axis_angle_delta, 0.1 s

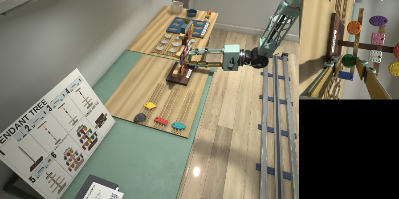R 880 -420 944, 94 29 -18, 18 4 98, 52. Base. Camera 479 644 1656, 40 -61 -68, -84 -55 0

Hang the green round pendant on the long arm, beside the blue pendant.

position: 0.4 0.0 -0.2; rotation: 0.16 -0.99 0.00 5.7; gripper: 4.8
base: 0.0 0.0 0.0
